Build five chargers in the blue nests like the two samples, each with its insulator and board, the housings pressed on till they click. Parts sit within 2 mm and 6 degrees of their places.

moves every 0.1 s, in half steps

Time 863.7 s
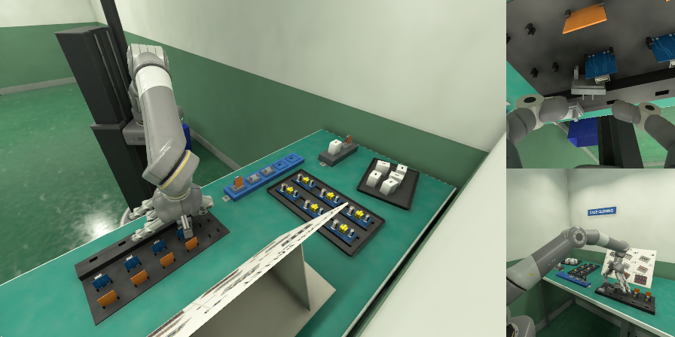C538 R445632356481591536408496461044t500465658i530625657m500532660r470625657e421545420

R500522497t500499500i500499500m500498499
R502520499i500500499m500501500r500501499
R500514500i500499500m500499500r500503497
Rt500502500i500499500m500496499r500501499
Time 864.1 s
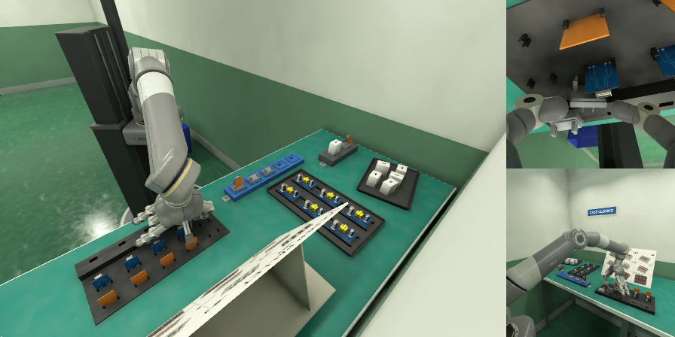C538 R445636356481591536408496461044t500464658i530620661m500531660r470621660e422547419

Ri500497502r500496503
Rt500501500i500507494m500502501r500504496
Rt500504500i500509492m500499501r500507494
Rt500506500m500496501
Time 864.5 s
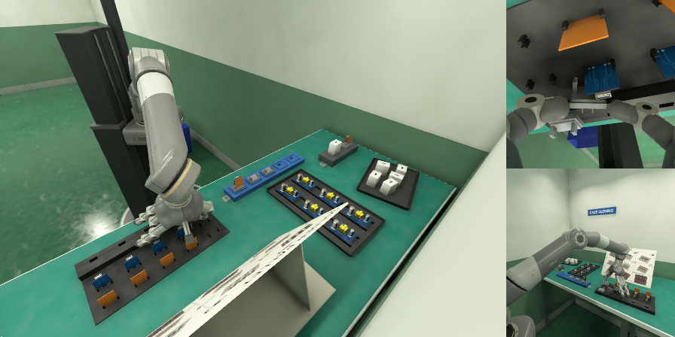C538 R445636356481591536408496461041t500466658i530621661m500530660r470618663e422546419

R500500500t500506500m500495500
Rt500505500m500495500
Rt500500499m500499499
Rt500501499i500497503m500495498r500499501
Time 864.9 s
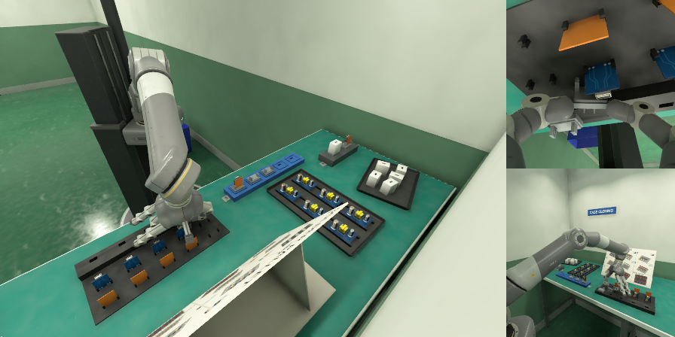C538 R445636356481591536408496461034t500470658i530625657m500527660r470624657e422546419

Rt500502498i500493506m500494497r500494505
Ri500493506m500494498r500491507
Rt500503499i500492506r500492507
Ri500492506r500492506
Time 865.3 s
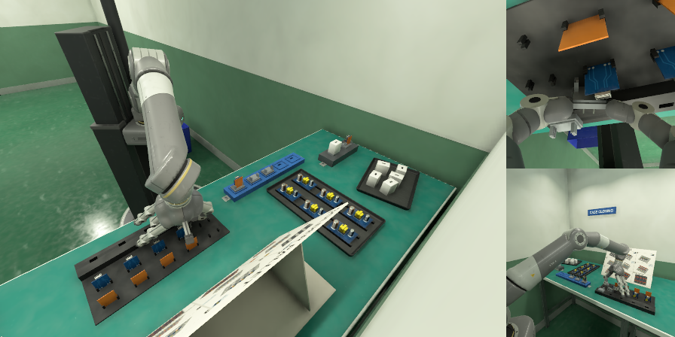C538 R445636356481591536408496461033t500469658i530616664m500526660r470616664e422547419

Ri500492506r500492506
Ri500492505
R500480500i500492505r500495503
R501454502i500493504
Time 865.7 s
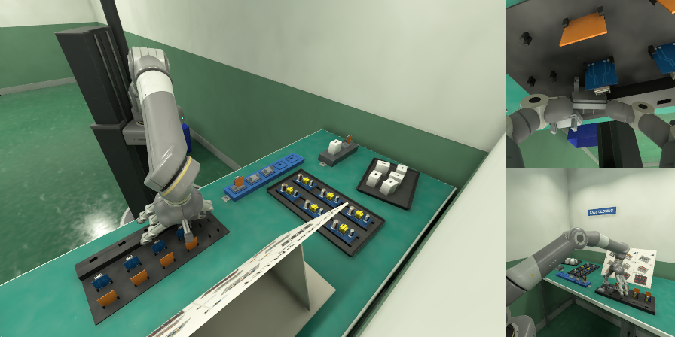C538 R445633356481591536408496461033t500469658i530606670m500526660r470608670e422546419

R511432507493500498500i500493504r500498501
R521426514482500494500r500496502
R542444528474502490500
R564474538467502488500
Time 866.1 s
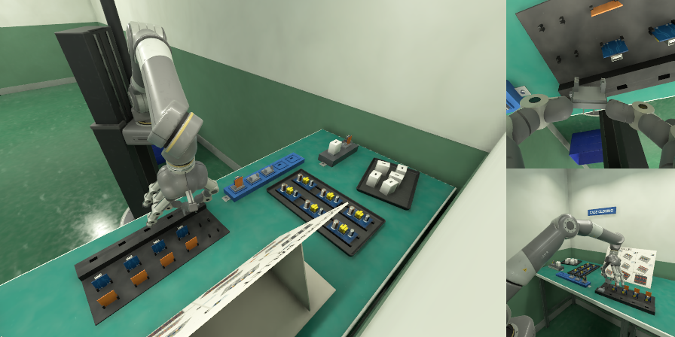C538 R452620360487597522407496463033t500469658i530601673m500526660r470604672e421533429

R578494543463502486500r500496502
R582498545459502484500e490426590
R580498546455502482500
R581500548452502482500
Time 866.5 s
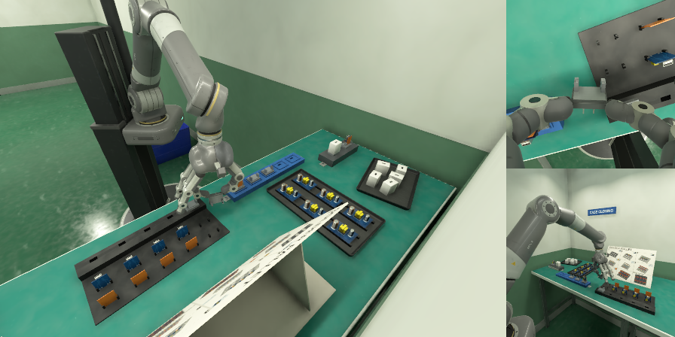C538 R470620369499600491406495466033t500469658i530601674m500526660r470601673e420517449

R586500549452502482500
R580506546455502482500
R572516539462502484500
R564528536466500486500
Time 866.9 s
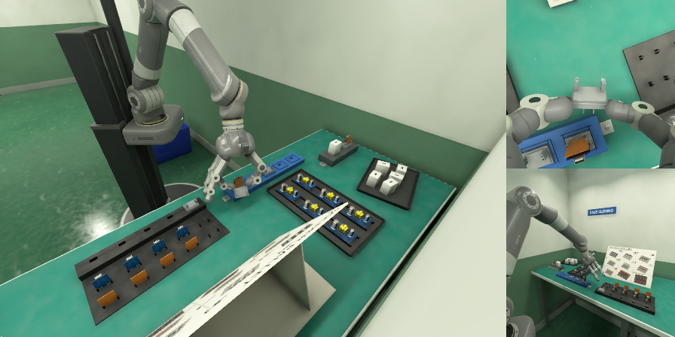C538 R488622378510591461405497468033t500469658i530601674m500526660r470601673e421510466

R548546525470500488500
R529556518475500492500
R515552509483500495500
R504540502492500496500
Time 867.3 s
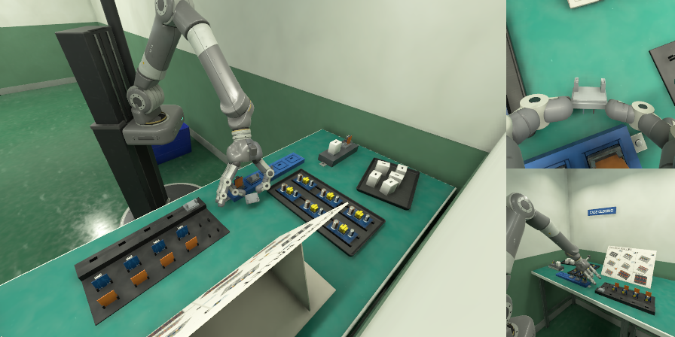C538 R494633381515584447405498469033t500469658i530601674m500526660r470601673e431513475

R499520498
R497506500
hold
hold
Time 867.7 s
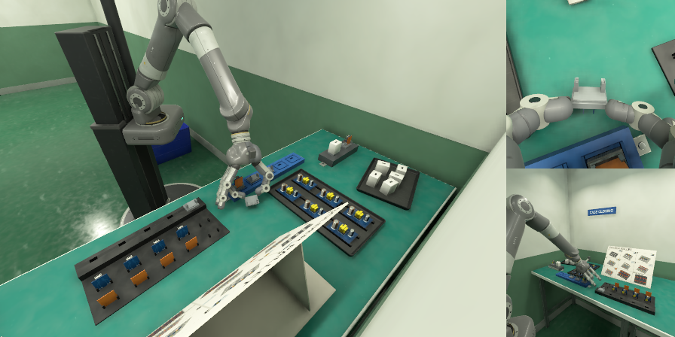C538 R493635381516583447405498469033t500469658i530601674m500526660r470601673e433514476

R500506497
R502512499
R500514500
R498512501
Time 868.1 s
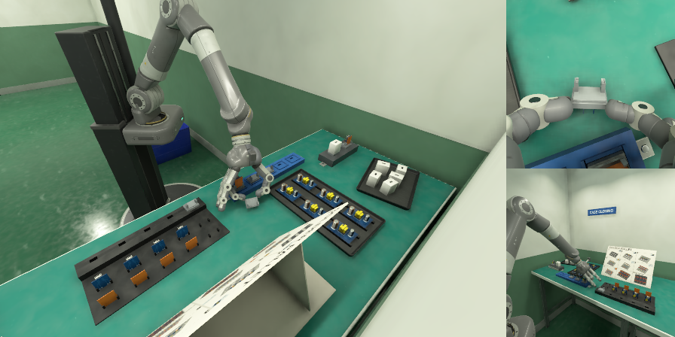C538 R493637381516583447405498469033t500469658i530601674m500526660r470601673e434516476

R500508500
R500506500
hold
hold
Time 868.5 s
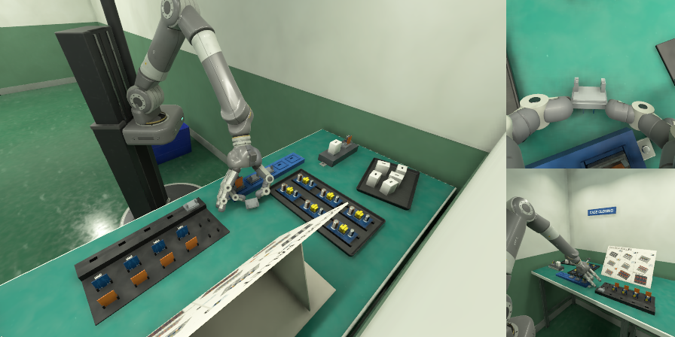C538 R494638381515583447405497469033t500469658i530601674m500526660r470601673e435516476

R500500500500500500500
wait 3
Rm500495498
Rt500501499m500498499
Rt500499500m500501500
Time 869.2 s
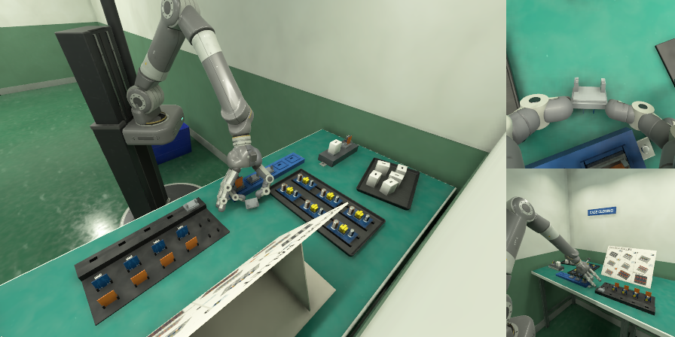C538 R494638381515583447405497469033t500469658i530601674m500526660r470601673e435516476

Rt500498500m500502500
Rt500496500m500504500
Rt500495500m500505500
Rt500495500i500510494m500507500r500508495
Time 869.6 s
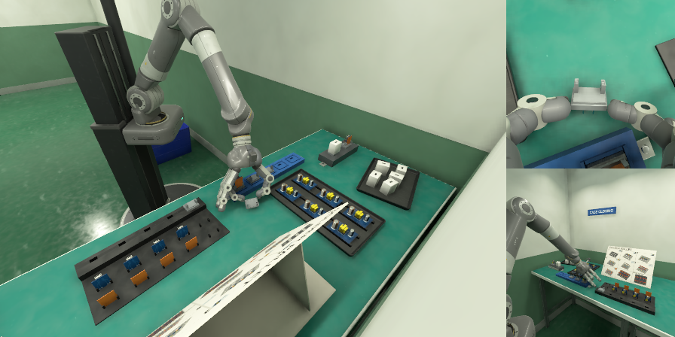C538 R494638381515583447405497469040t500466658i530601674m500529660r470601673e435516476

Rt500497500i500516490m500505500r500513492
Rt500499500i500516489r500522484
Ri500514490r500517488
Ri500509493
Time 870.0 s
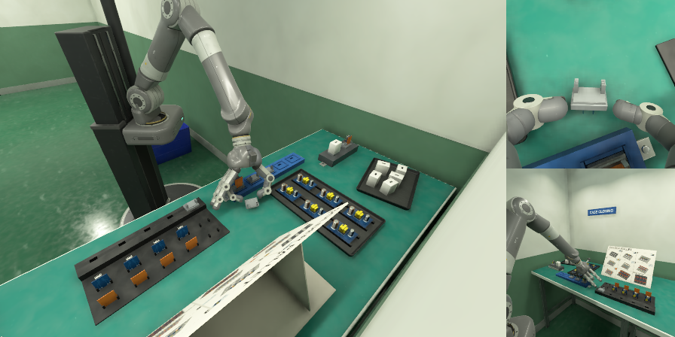C538 R494638381515583447405497469047t500464658i530618662m500534660r470621660e435516476

Ri500506495
Ri500502498
Ri500504497
R500492497507500502500
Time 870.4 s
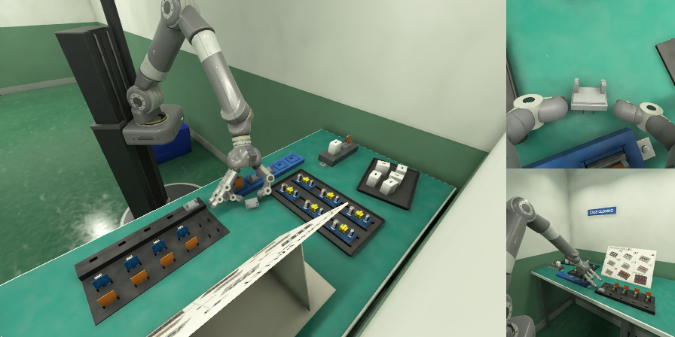C538 R494638381515583447405497469047t500464658i530622659m500534660r470624657e435516476

R501480492515500503500i500503497r500500499
R502476483526500507500i500501499
R507480479535500508500r500501499
R508488478533498507500
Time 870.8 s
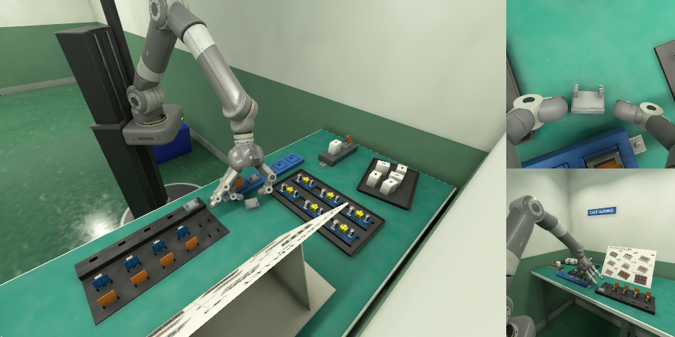C538 R494634378511592462405498469047t500464658i530625657m500534660r470620661e429516463

R507496479528498506500r500503497
R506500485518500503500r500504496
R504502492508500501500
hold
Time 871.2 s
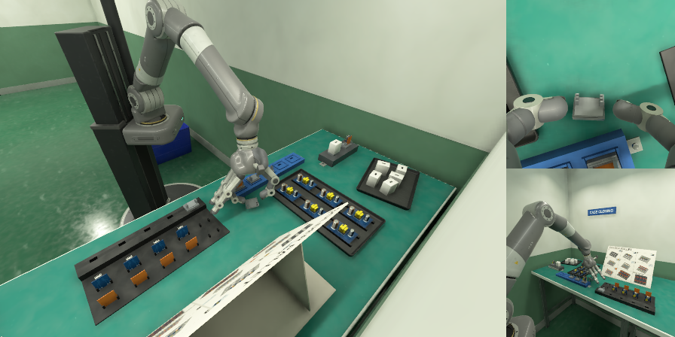C538 R496633375508597476405500468047t500464658i530625657m500534660r470621660e429519455

hold
hold
R501500494518500506500
R501500494537500514500
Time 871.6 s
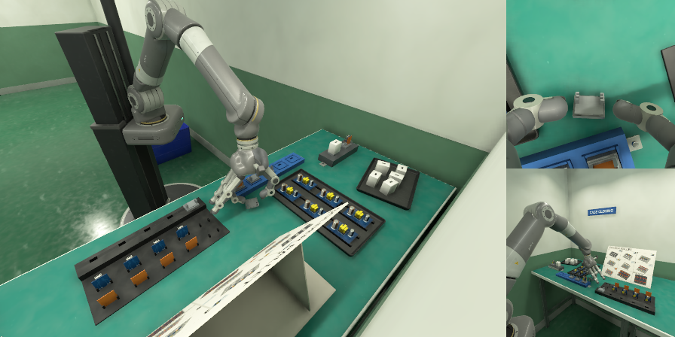C538 R495633375506598481405500468047t500464658i530625657m500534660r470621660e430521452

R502502493544500516500
R503502495542500515500
R502500496540500512500
R502502496538500513500
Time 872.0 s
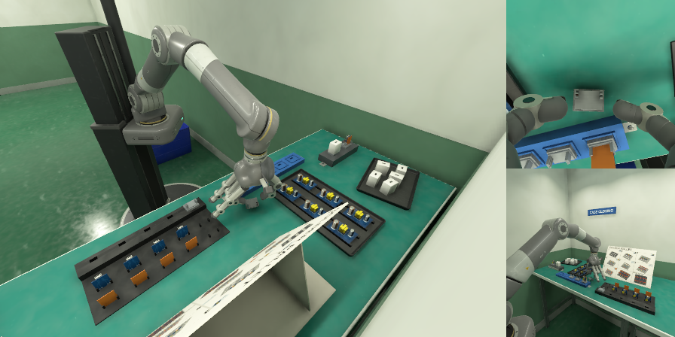C538 R496633375495599512405499468047t500464658i530625657m500534660r470621660e436537437

R502502496536498513500
R502504496532498511500
R499504498526500507500
R500504500519502505500
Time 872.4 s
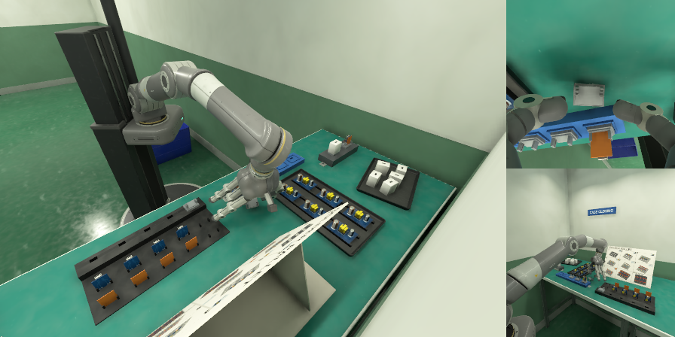C538 R496633374488593534406499467047t500464658i530625657m500534660r470621660e440558426

R500502500512500503500
R500502500507500502500
hold
R500500503
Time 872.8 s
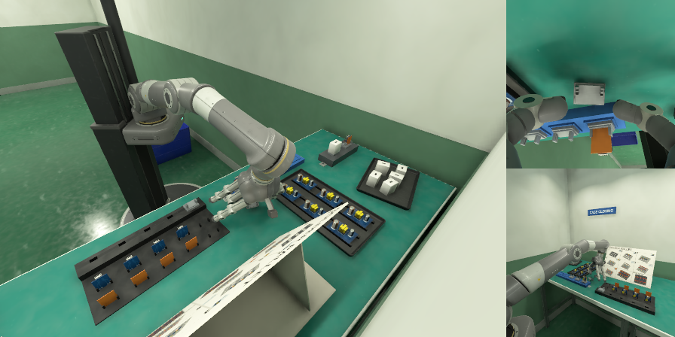C538 R496634374486591539405500468047t500464658i530625657m500534660r470621660e441568422

hold
hold
R500508500t500503500m500496500r500504497
R499516498t500504500
R499520498m500495500
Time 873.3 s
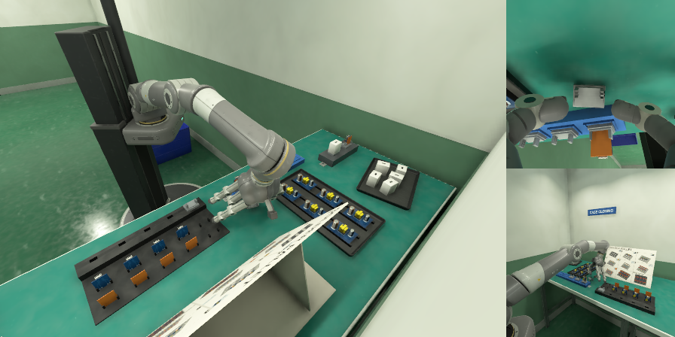C538 R496635374486591539405499468043t500465658i530625657m500532660r470623658e441568422

R500518500t500505500m500495500
R500510500t500506500m500495500
R500504500m500495500
Rt500504500m500495500
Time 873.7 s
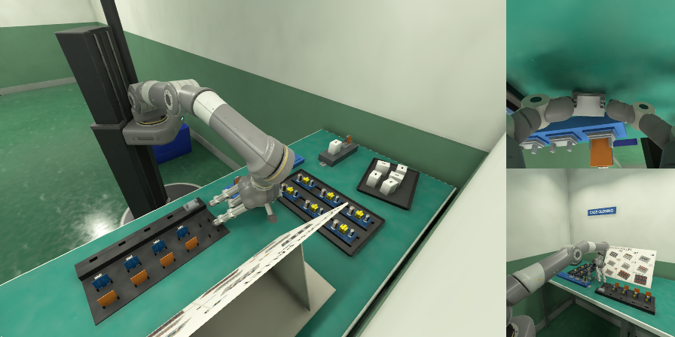C538 R496638374486591540405500468032t500471658i530625657m500526660r470625657e442569422

Rt500503500m500495500
Rt500503500m500495500
Rt500499499m500498499
Rt500501498i500495504m500495497r500495504
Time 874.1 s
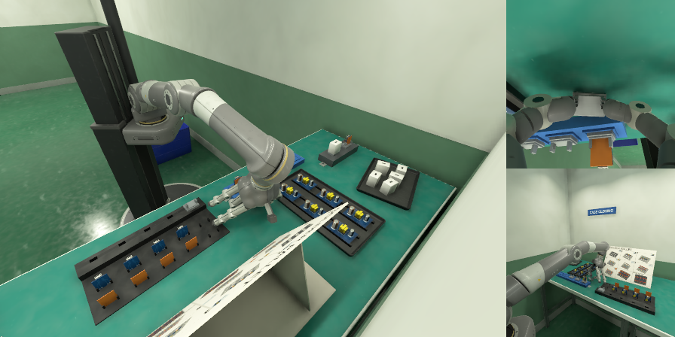C538 R496638374486591539405500468028t500472659i530625657m500523661r470625657e442569422

Ri500493506r500493506
R500496500t500504498i500493506m500494498r500493506
R500476500i500492506m500495498r500492506
R500452503i500492506r500492506
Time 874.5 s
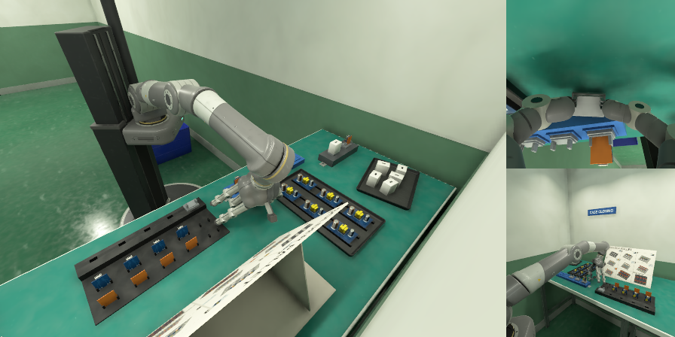C538 R496636374486591539405500468028t500471658i530617663m500523660r470617663e441568422

R501430504495496497500i500492506r500492506
R503420510491494495500i500492505r500492505
R511422527487492493500i500492505r500493504
R521434542483490491500
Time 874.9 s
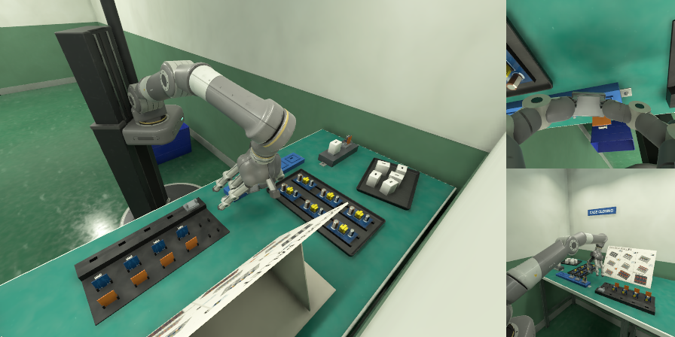C538 R497620377488594533407501464028t500471658i530607670m500523660r470607670e440553428

R527444556481490489500i500494503r500494503
R531464567478488489500
R537480575477486487500
R546490589474486487500
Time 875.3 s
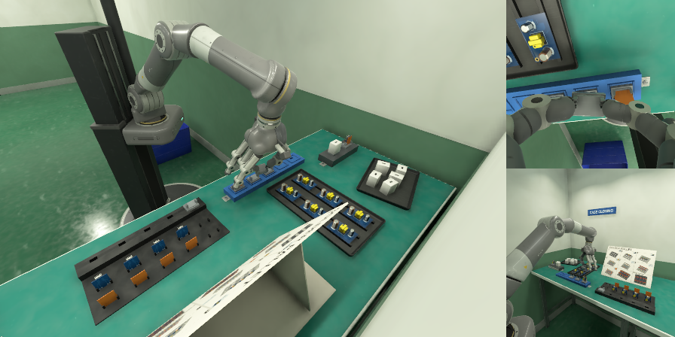C538 R504612391495598517411503455028t500471658i530601673m500523660r470601673e436530446

R549494599470484485500e467420590
R551498605468484482500
R552500604469484481500
R549510597473484483500
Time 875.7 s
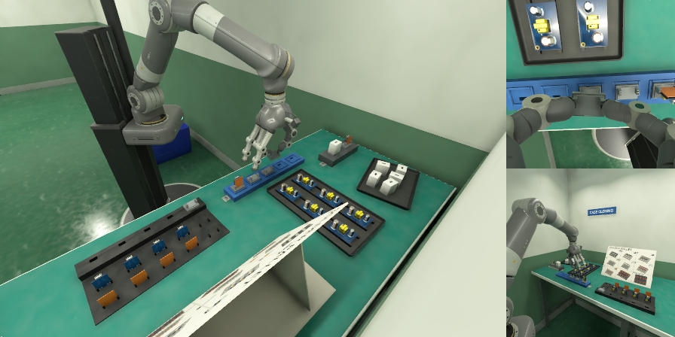C538 R516612413507600494417502444028t500471658i530601673m500523660r470601673e429515465

R543524586476486486500
R530540563481490489500
R517554537487492493500
R508554514491496495500
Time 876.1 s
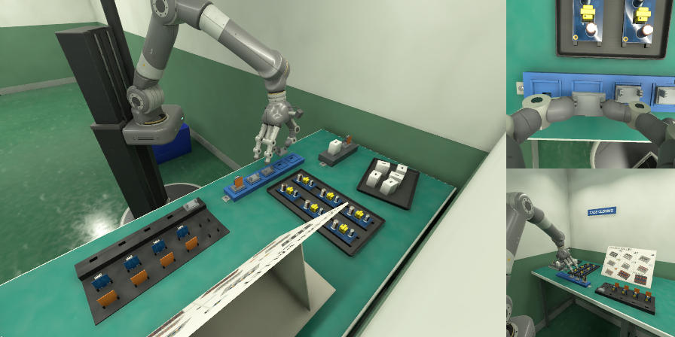C538 R523620427516597481423500437028t500471658i530601673m500523660r470601673e429512475

R502544503495498497500
R500526500
hold
hold
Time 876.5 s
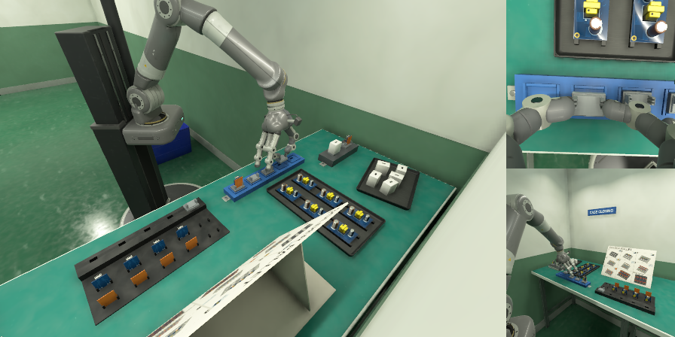C538 R523626428517596479423500436028t500471658i530601673m500523660r470601673e431513476

hold
hold
R500502500501500502500
R498504501502500503500
R498506501
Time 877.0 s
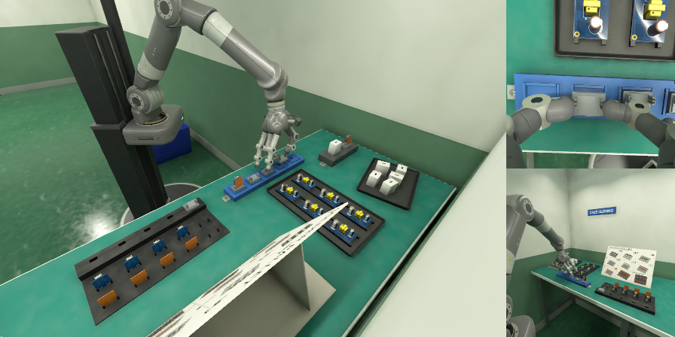C538 R523627428516596479423499436028t500471658i530601673m500523660r470601673e431513475

R499508498
R499508498
R500508500
R500510500
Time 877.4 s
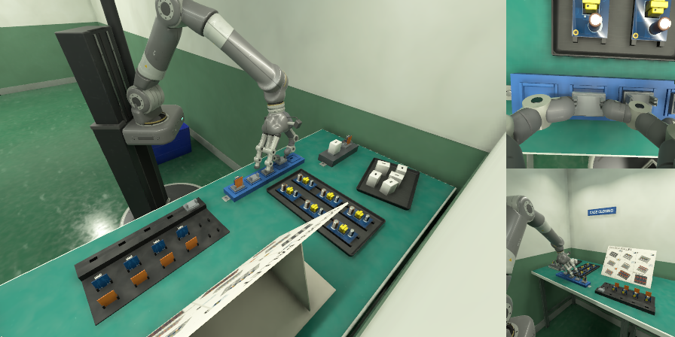C538 R523629428516597480423499436028t500471658i530601673m500523660r470601673e432514475

R500510500
R500510500
R500508500
R500508500
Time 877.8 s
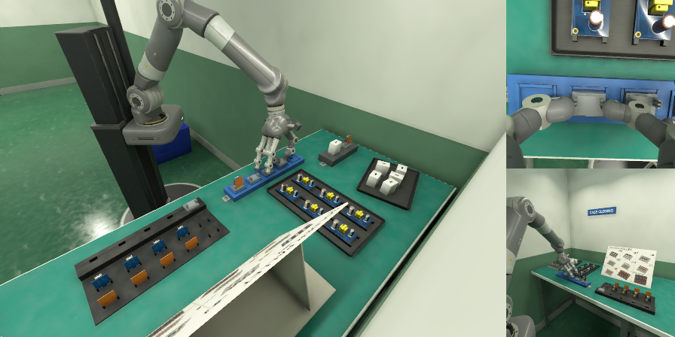C538 R523631428516597480423499436028t500471658i530601673m500523660r470601673e433515475

R500510500
R500510500
R500508500
R500504500
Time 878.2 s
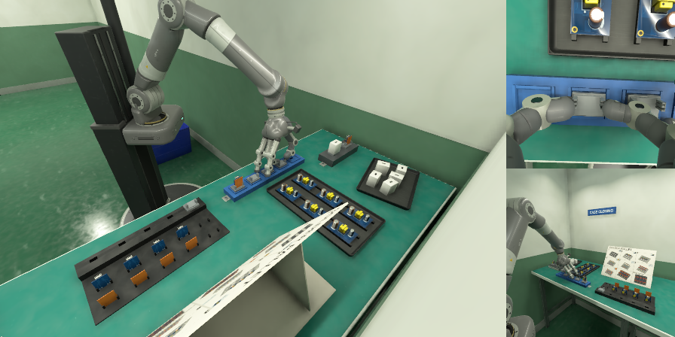C538 R523633428516597480423499436028t500471658i530601673m500523660r470601673e434515474

R500502500
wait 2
R498500501t500503499i500499500m500496499
Rt500501500i500499500m500499500
R500498500t500499500i500501500m500501500
Rt500497500i500501500m500503500
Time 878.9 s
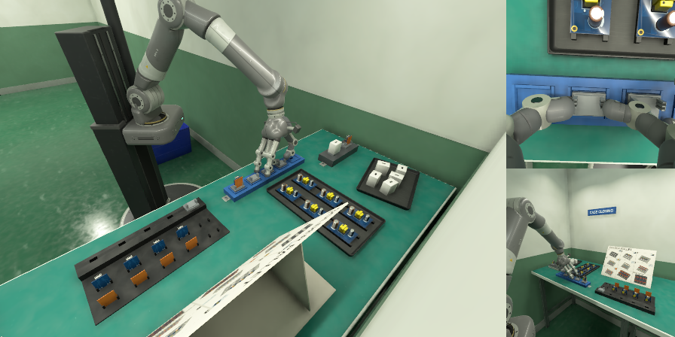C538 R523633428516597480423499436029t500471658i530601673m500523660r470601673e434515475

Rt500496500m500504500
Rt500498500i500509495m500505500r500510494
Ri500516490r500515491
R500496500t500499500i500516489m500504500r500516490
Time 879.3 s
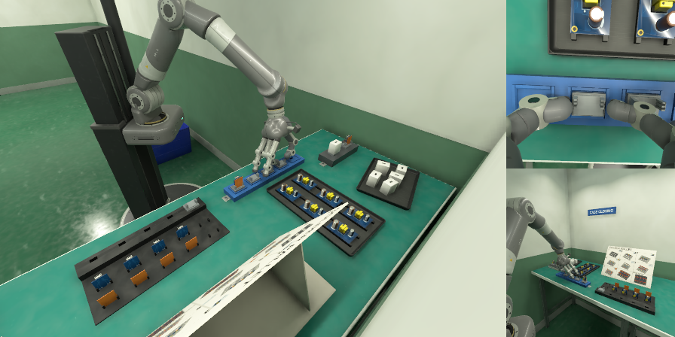C538 R523633428516597480423499436036t500468658i530612667m500528660r470612667e434515475

R500474500t500495500i500514490m500506500r500513491
R499448498i500509493r500509492
R491428495i500506495r500506495
R478422485501498502500r500503497e459476497
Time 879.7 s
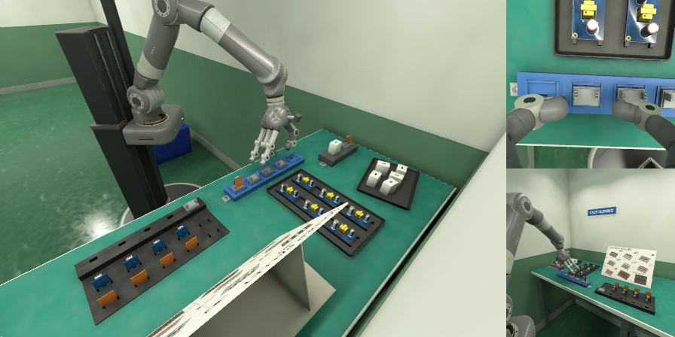C538 R522620427516597480423500436046t500464658i530622660m500533660r470621660e429512476

R453432463i500503497r500505496e448474490
R427450443r500503497
R411474433i500504496
R405492430
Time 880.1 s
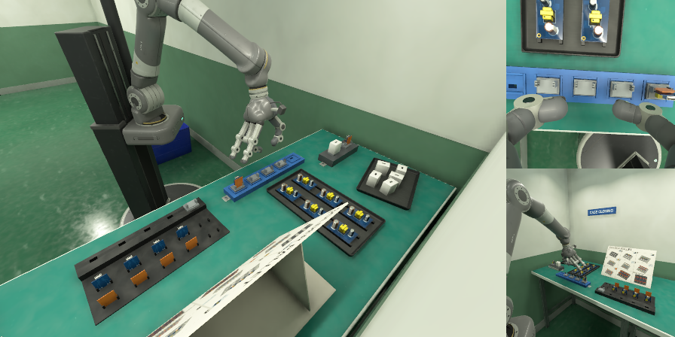C538 R505611414516597480424500435046t500464658i530622659m500533660r470624657e417506474

R404500428501498502500
R403500427i500504496
R403500427
R403500427500500500500
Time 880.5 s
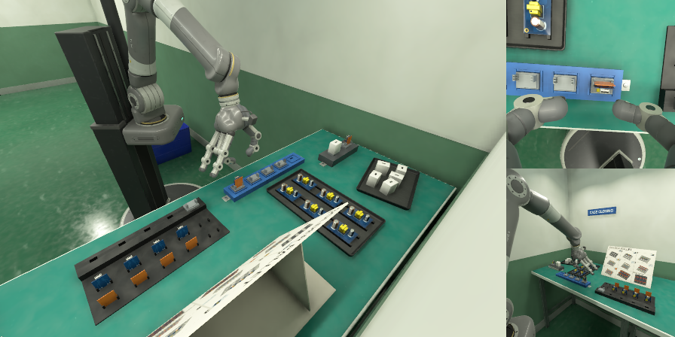C538 R483611398517597481425500434046t500464658i530622660m500533660r470625657e407503472

R404500428500498500500
R404498428
R404500428
R405506430
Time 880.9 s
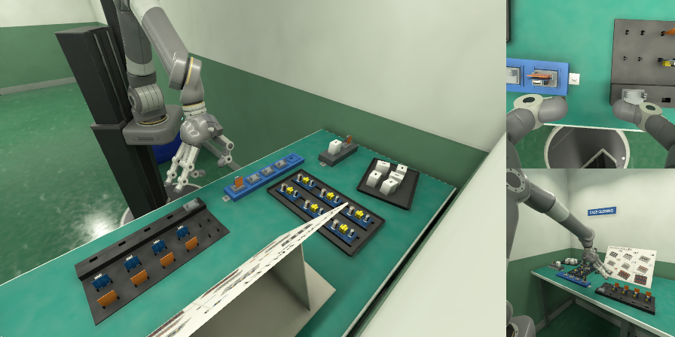C538 R462611382517597481425500433046t500464658i530622660m500534660r470625657e400502469

R412520435
R425536445500498500500
R451554465
R475560482
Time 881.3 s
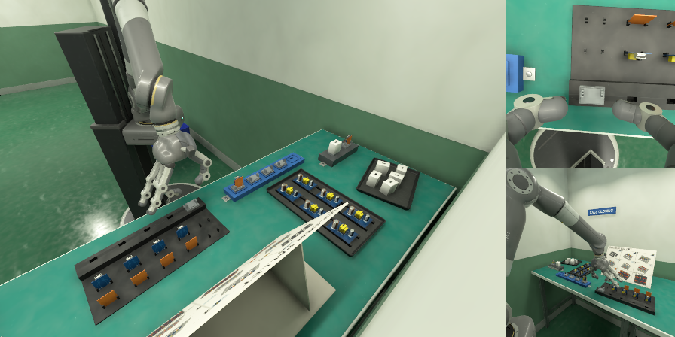C538 R448621372518597482426501433046t500464658i530622660m500534660r470625657e399503462

R492554493e508512471
R499542498
R500522500
hold
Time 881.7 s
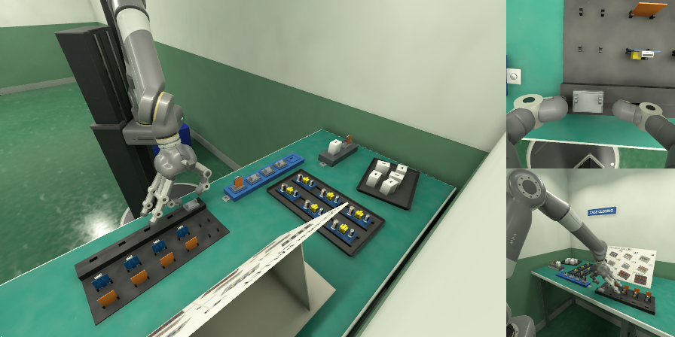C538 R447628371517597481426500433046t500464658i530622660m500534660r470625657e401505458

hold
hold
R500508503t500503500i500503497m500495500
R500516503t500504500
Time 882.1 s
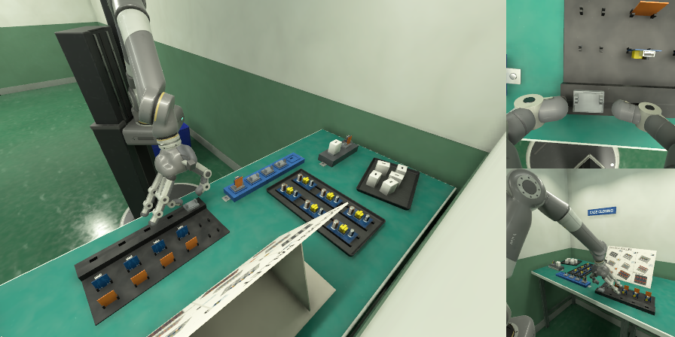C538 R447629371517597481426500433043t500465658i530621660m500531660r470625657e401505458

R500518503m500495500
R500516500t500506500m500495500
R500510500t500506500m500495500
Rm500495500
